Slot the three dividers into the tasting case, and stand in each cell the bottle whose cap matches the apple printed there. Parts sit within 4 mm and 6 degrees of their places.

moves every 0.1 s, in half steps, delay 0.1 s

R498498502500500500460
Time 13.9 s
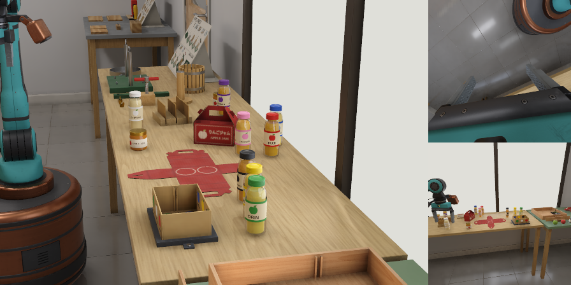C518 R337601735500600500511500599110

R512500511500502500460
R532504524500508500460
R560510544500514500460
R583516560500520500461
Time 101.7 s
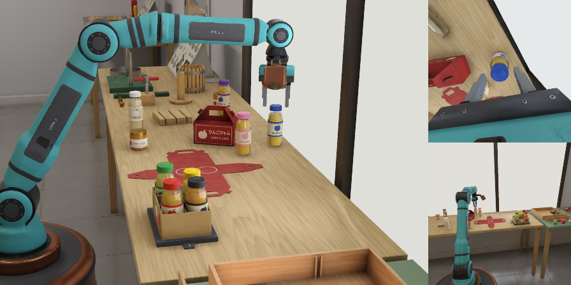C518 R551633746501600500599499486059

R498518500
R498506500
hold
R497496497500500500460
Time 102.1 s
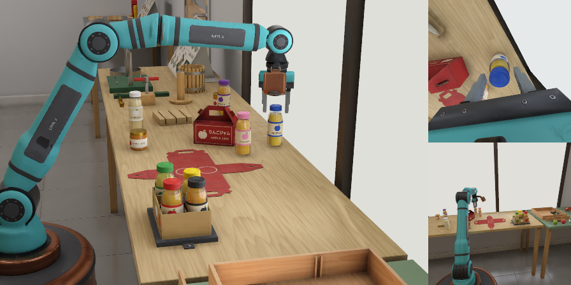C518 R551637746501600500599499486059

R498496498500500500460
R498496498500500500460
R498496500500500500490
R498496500500500500490
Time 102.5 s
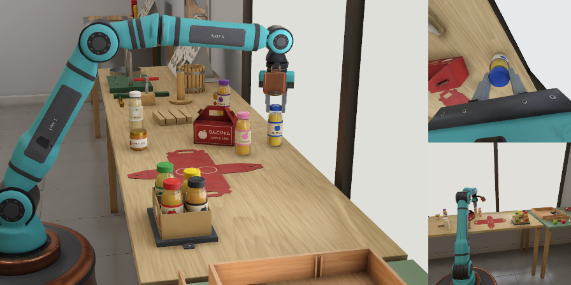C518 R551637746500600500599500486038

R498496500500500500490
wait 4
R497472497
R497444495
R492404488500502498500
R488380479500506498500
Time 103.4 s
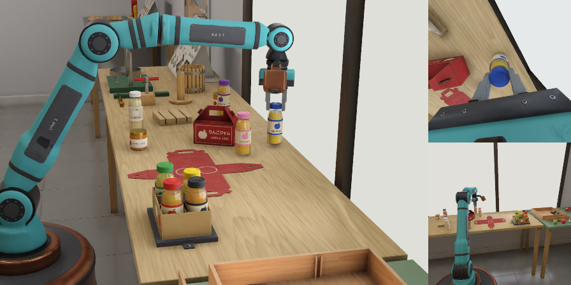C518 R551634746500600500599500486038

R480372461500508498500
R472378442502510500500
R462394424502510500500
R456408408500510500500
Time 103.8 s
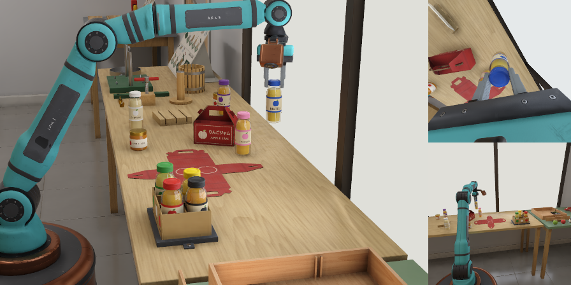C518 R548613741500600500598500482038

R450424398500510500500
R445438389500510500500
R445452383500510500500
R443462380500510500500
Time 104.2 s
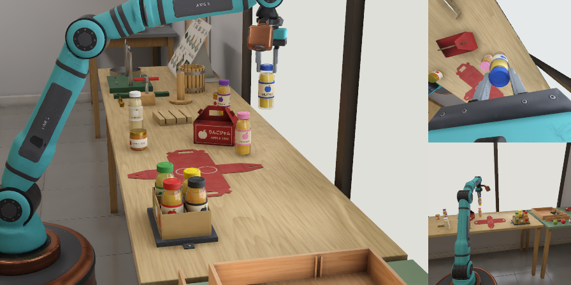C518 R540599723500600500597500476038

R441472380498510500500
R440480377498510500500
R440488377498510500500
R440492377500510500500
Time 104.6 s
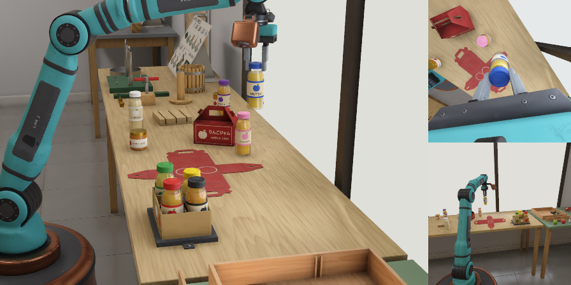C518 R528594699500600500595500469038

R442496378500510500500
R440500377500510500500
R440502377500510500500
R439504379500510500500
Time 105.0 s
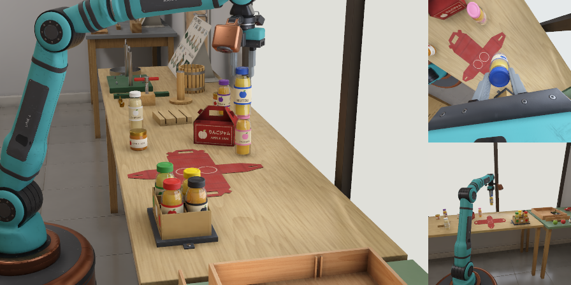C518 R518594676500600501593500463038

R441502380498510500500
R441504380498510502500
R442504378498510502500
R442504378500510500500
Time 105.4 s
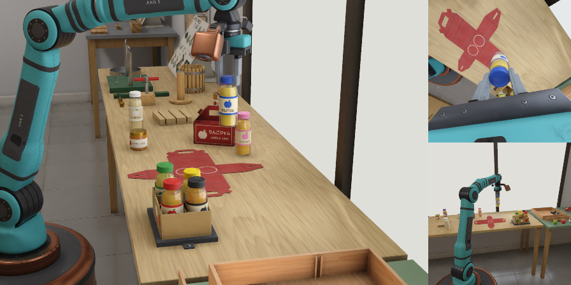C518 R508595655500600500590500457038

R441504380500510500500
R441504380498510500500
R441504380498510500500
R441504380498510500500
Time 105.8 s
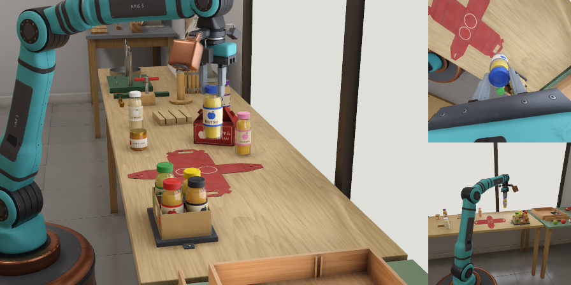C518 R499596635500600501588500452038

R444502387500508500500
R450502396500508502500
R461502419500506502500
R472500444
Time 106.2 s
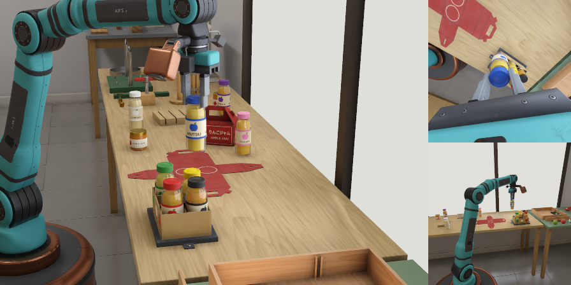C518 R489598614500600501585500448038

R483496474498502500500
R492496490
hold
R500496502
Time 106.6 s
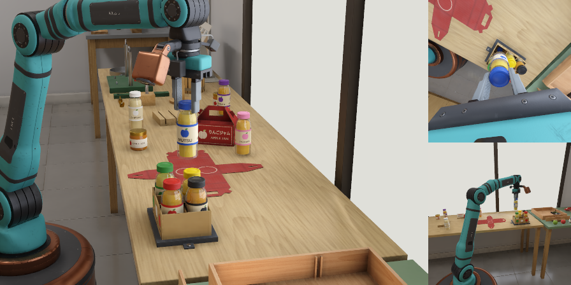C518 R485598606500600500584500446038

hold
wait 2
R499494506
R498494508
hold
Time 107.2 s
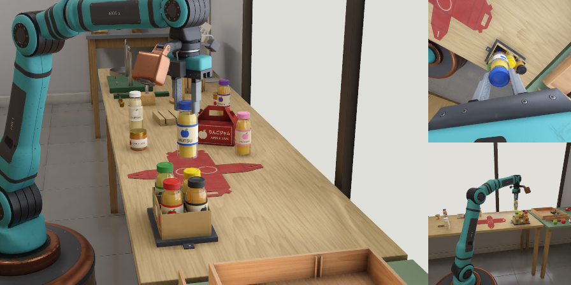C518 R485598607500600500584500446038

hold
hold
R498516502
R498540502
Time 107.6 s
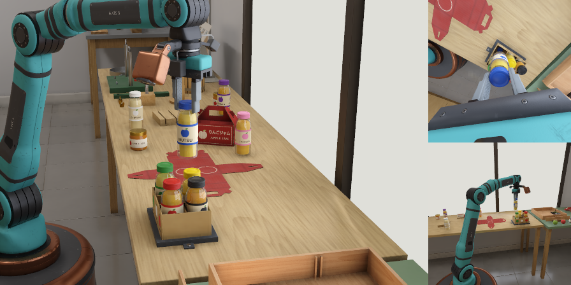C518 R485599607500600500584500446038

R498568502
R498580502
R497578503
R497568503
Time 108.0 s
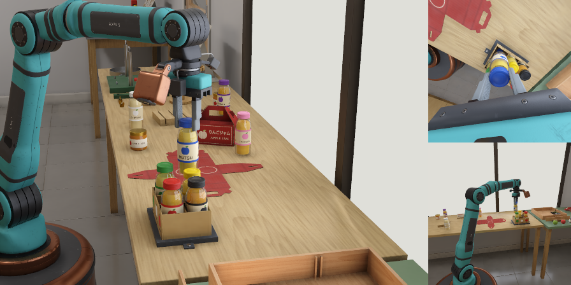C518 R485613607500600500584500446038

R497552503
R498546502
R498554502
R498566502
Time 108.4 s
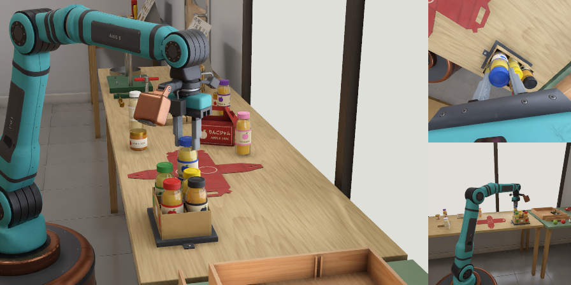C518 R485623607500600500584500446038

R498566502
R498554502
R497536503
R499520504
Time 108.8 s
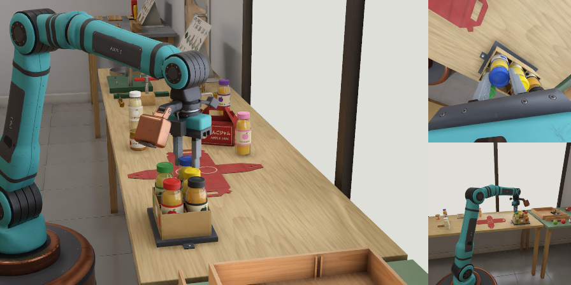C518 R485635607500600500584500446038

hold
hold
R498496502
hold
hold
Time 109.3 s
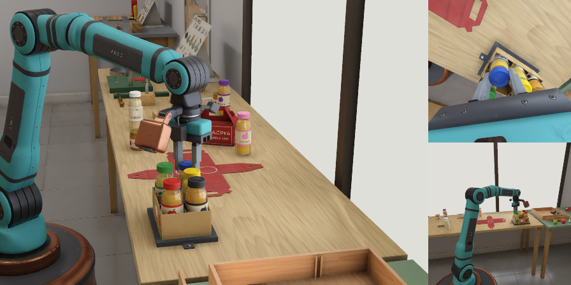C518 R485636607500600500584500446038

R498498502500500500522
hold
hold
hold
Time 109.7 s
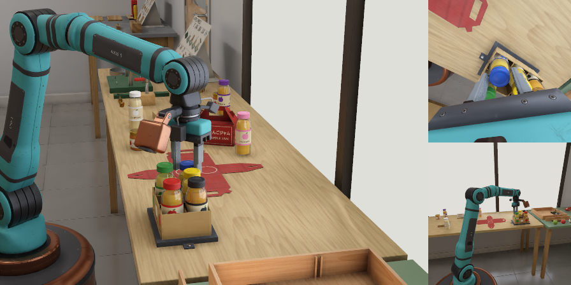C518 R485636607500600500584500446060

R500496502
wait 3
R498474502
R497448503
R495420513
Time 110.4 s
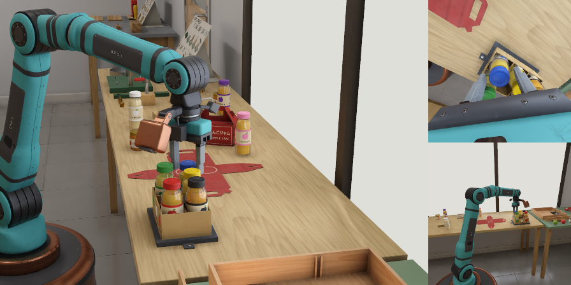C518 R485636607500600500584500446060

R491412531
R481422563
R473440592
R465462615
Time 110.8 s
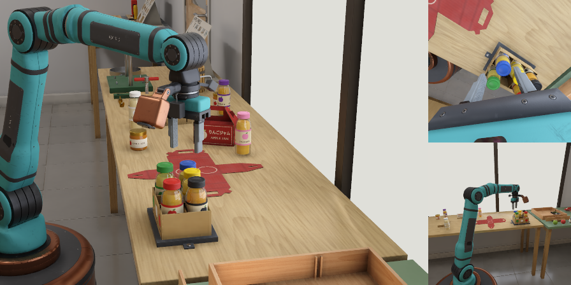C518 R484622611500600500584500446060

R463480625
R461494626
R461500626
R463502625
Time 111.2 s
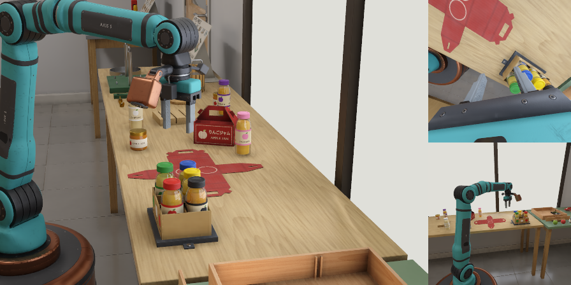C518 R478617633500600500584500446060

R463504625
R463504625
R463504627
R463502627
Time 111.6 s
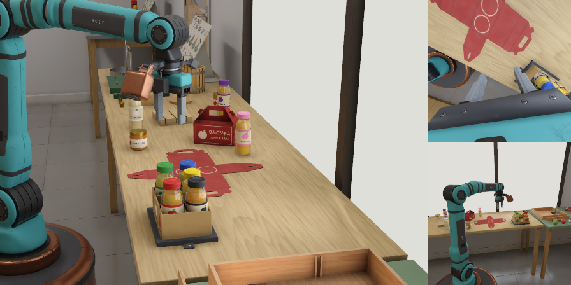C518 R471618655500600500584500446060

R463504627
R463504625
R463504625
R463502625
